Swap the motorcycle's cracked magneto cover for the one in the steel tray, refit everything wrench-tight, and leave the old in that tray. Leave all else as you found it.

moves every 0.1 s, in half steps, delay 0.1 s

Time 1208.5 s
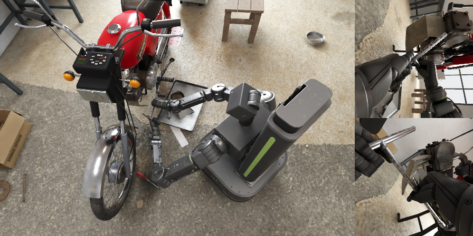C562 R434832451452579538419443515000t508546598i517525597m505538549r492536547l482535543e547800450 L444829428548456576567462436000t547416566i519461547m505463544r490464539l475464537e458805318

R557516502494492492500e547506544 L554524505502498547500t500501500
R557516505494492492500e545504542 L554524505502496547500t501501500l500499499
R557516505494490492500t508533473i506478478e547502541 L553522506502498549500t503502500e516522503
R557516505494490492500e546502538 L553524506502498549500t506503501e516522503
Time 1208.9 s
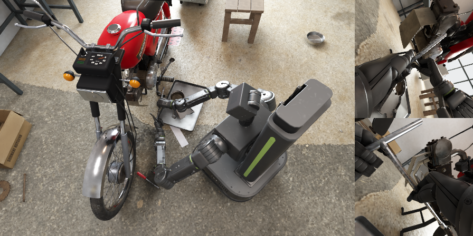C562 R444835451454582534416448514000t509546599i518524596m505538548r492536547l482535543e555802457 L453833428555468577575480437000t546416565i519461547m505463544r490464539l475464537e462809318

R557516505494490492500e546500535 L553522506500498548500t507503502e514520502
R557516505494492492500e546498535 L553522506499498547500
R557516505494492492500e545496534 L551520505499498547500
R557516505492492491500e545494531 L550520507499498547500
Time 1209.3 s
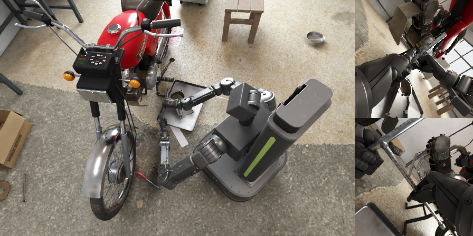C562 R453839451456585529413451511000t509546598i518524596m505537547r492536547l482535543e563803463 L462838430561484578579501439000t553418567i519461547m505463544r490464539l476464537e465813318

R557516505494490489500e546494530 L549520505499500547500
R557516505494490489500e546492530 L549518505498500548500t500501500
R557516505495490490500i506480479e544490528 L549518505498500548500
R557516505494490492500e546488527 L549518505498500548500
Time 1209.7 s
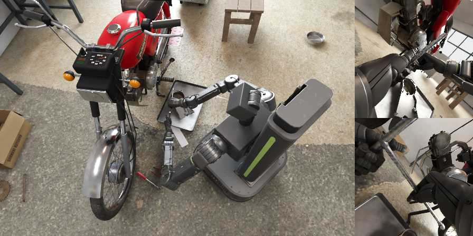C562 R463842452459588524411456509000t509546598i518524596m505537547r492536547l482535543e571802468 L470842431562501579577522440000t554419567i519461547m505463544r490464539l476464537e468817317

R559516506494492492500i505480481e546488524 L549516505498500548500
R557516508494492492500e546488524 L549516505496500547500
R557516508495490490500e544486523 L547514504496500547500
R557516508495490490500t507532474i506478477e543484521 L546514505495500549500
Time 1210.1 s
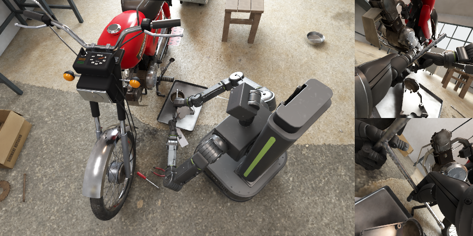C562 R472845453462591519408460507000t509546598i517525597m505537547r492536547l482535543e579801472 L479846432559518579568541439000t553419566i519461547m505462544r490464539l476464537e472820316

R559516506495490490500e544482520 L546512505495500549500
R557516508495490490500 L546512505493500547500
R557516508495490490500i506480479 L547510504495502546500
R556516506494490489500 L547512504493502547500
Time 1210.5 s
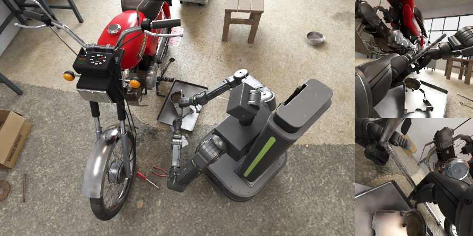C562 R482849454466593516406465504000t509546598i518524596m505537547r492536547l482535543e586799475 L486849433551536578556556438000t553419566i519461547m505462544r490464539l476464537e477824315

R557516508494490489500i505481481 L549510505493502547500
R557516508495490490500 L549508505493502547500
R553514506497490492500 L544506504493502542500
R543512506495492493500 L534506503494502534500
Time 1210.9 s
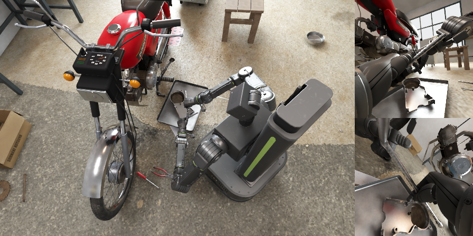C562 R491852455471595511404470500000t509547598i518524596m505537547r492536547l482535543e594797478 L494851434541551576539565435000t553419566i519461547m505462544r490464539l476464537e482827314

R529508504497494495500i506480479 L524504503495500524500
R517504502 L513502501498500514500
R507500501
Ri505481480
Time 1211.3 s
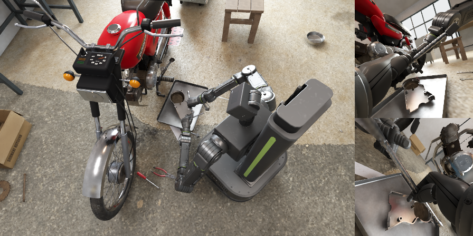C562 R497854456473596509404473498000t509547598i518524596m505537547r492536547l482535543e598795479 L499852435532559574528569433000t553419566i519461547m505462544r490464539l476464537e487830314

hold
Ri505481481
hold
B500499504
B500499512
B499498522
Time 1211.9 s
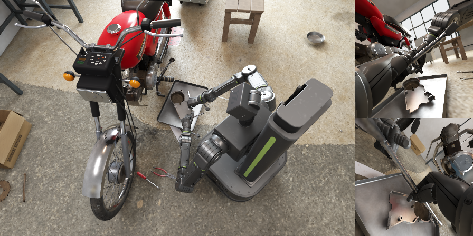C562 R497854456473596509404473497000t509547598i518524596m505537547r492536547l482535543e598795479 L499852434532559574527569433000t553419566i519461547m505462544r490464539l476464537e487830314

B499497531
B499495539
B499494547
B499493554
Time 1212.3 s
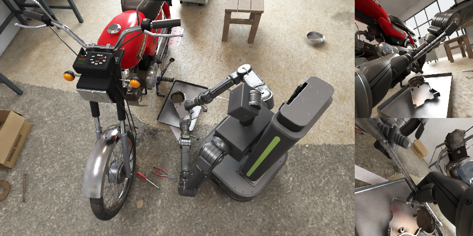C562 R491854450473596507404473489000t509547598i518524596m505537547r492536547l482535543e589795481 L494852429525559576533569435000t553419566i519461547m505462544r490464539l476464537e492830308

B499493561
B498492568
B498492574
B498491578
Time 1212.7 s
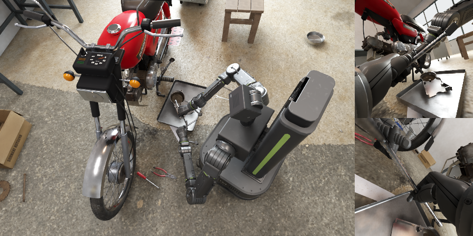C562 R481854438472596502407473476000t509547598i518524596m505537547r492536547l482535543e571795484 L487852418514559579542569441000t553419566i519461547m505462544r490464539l476464537e505830296

B499491581
B498490584
B498490586
B498490587
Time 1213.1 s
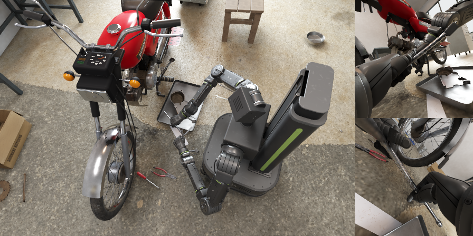C562 R468854415472596495416473453000t509547598i518523595m505537547r492536547l482535543e546795482 L479852397493559580556569454000t553419566i519461547m505462544r490464539l476464537e524830284

Ri505481482 B499490587
B499490586
B498490584
Ri506478477 B498490581
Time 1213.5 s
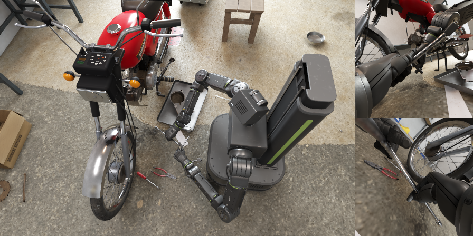C562 R461854393474596489428473435000t509547598i518524596m505537547r492536547l482535543e520795474 L477852377476559577564569467000t553419566i519461547m505462544r490464539l476464537e548830277

L500498497 B498491576
B499492571
Ri506480479 B499493566
Ri506480481 B499493560
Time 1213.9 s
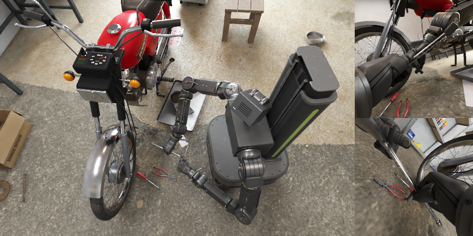C562 R460854366477596483447473420000t509547598i518524596m505537547r492536547l482535543e499795462 L479852355458559568571569484000t553419566i519461547m505462544r490464539l476464537e570830276

B498494553
B499495545
Ri506478476 B499496537
B499496528
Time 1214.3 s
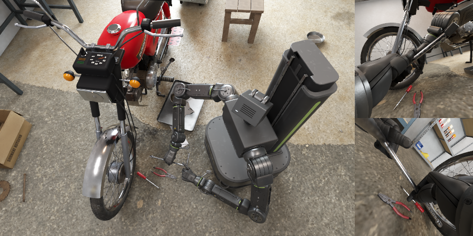C562 R463854350480596480460473412000t509547598i517525597m505537547r492536547l482535543e487795450 L483852342447559561572569495000t553419566i519461547m505462544r490464539l476464537e586830278

Ri506479478 B499497519
Ri505482482 B500499510
hold
hold
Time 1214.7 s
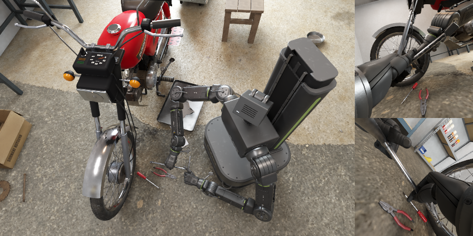C562 R465854343482596479466473410000t509547598i518523595m505537547r492536547l482535543e482795445 L485852337444559557572569500000t553419566i519461547m505462544r490464539l476464537e592830279

hold
R487506502501498496500 L486506501494502500500
R473518506502498494500 L470516501487502499500
R455534509506498490500 L451528502477504499500
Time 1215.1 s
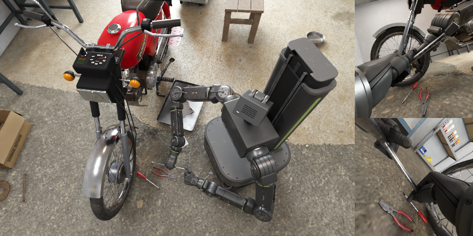C562 R465854343482596479466473410000t509547598i518524596m505537547r492536547l482535543e482795445 L485852337444559558572569500000t553419566i519461547m505462544r490464539l476464537e591830279

R444544509508496488500 L439536503472506499500
R437550511510494485500 L429540505467508501500
R433552513509494484500 L427540505466508499500
R434552511509494484500 L425540504466508499500
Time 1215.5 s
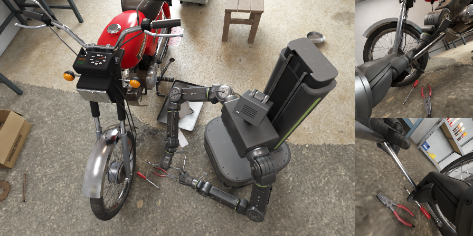C562 R456862345489598483465480408000t509547598i518524596m505537547r492536547l482535543e479791441 L476858337446567550572568488000t553419566i519461547m505462544r490464539l476465537e580830279

R434554511509496487500 L427542505467508498500
R437556511509496489500 L431552506472506499500
R440556514511496494500e485458362 L440558508477504499500
R450548512510496498500e499490392 L454558507484502500500
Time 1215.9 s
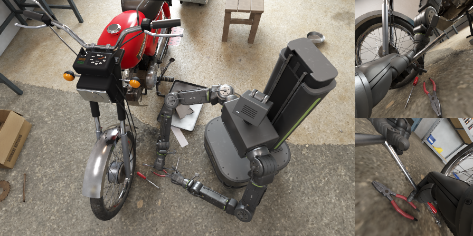C562 R446873348499599487466488407000t509547598i518524595m505537547r492536547l482535543e474782425 L464866338448576540572564472000t553419566i519461547m505462544r490464539l476464537e565828279

R464540508508494499500e508518436 L466548505
R480524504506496500500e506522466 L482530503
R493512502e503516484
hold
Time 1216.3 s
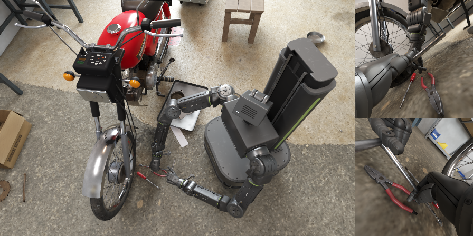C562 R439881349501600492467492406000t508547598i518524596m505537548r492536547l482535543e474782412 L457875339449578536572562468000t554419566i519461547m505462544r490464539l476464537e558829284

hold
hold
R502502501t508531476i505482484m500500504
Rt504523486i502491494
Rt501504500i497515508m500500507r500500501
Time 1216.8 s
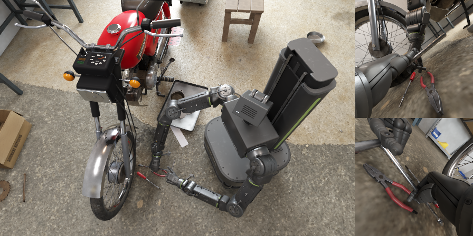C562 R439881349500600492467493406000t508547598i518524596m505537547r492536547l482535543e475782412 L457875339448578535571562467000t554419566i519461547m505462544r490464539l476464537e557829285

Rt501471508i495544510m500499510r500499503l500500501
Rt502456507i494554507m500499513r500497504l500499503
Rt505452504i496551502m500499511r500499504l500499504 L500496500t498499500
Rt503466498i500528496 Lt495498499
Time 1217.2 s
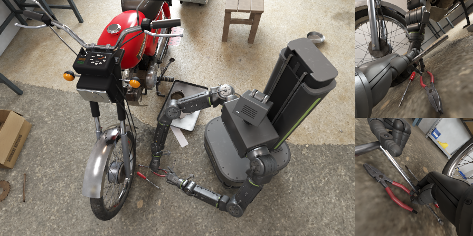C562 R439881350500600492468493406000t507536603i514547606m505537552r492535549l482535543e474782412 L457876339448578535571562467000t554420567i519461547m505462544r490464539l476464537e557829285

Rt503481496i501512497m500501507r500500502l501498503 Lt494497499
Rm500501507r500500502l501499503 Lt495498499
R503506497m500501508 Lt496498499
Rt501504501i501499501r500500502
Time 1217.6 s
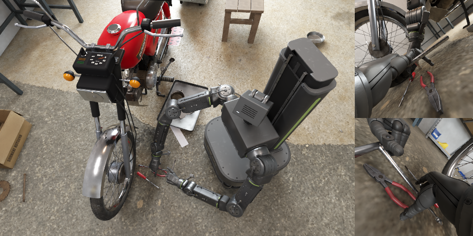C562 R439880350501600492468493406058t512491604i512589604m505536557r492534553l482532548e474782412 L457876339448578535571562467000t548417566i519461547m505462544r490464539l476464537e557829285

R504498498t500509499i500493501m500501506r500500502l500500501
R505488497500500497500t500513495i500488496m500501505
R512480495499498489500t500513488i500488491m500501504e496492502
R521478492498496475500t500511488i500491489e498494496
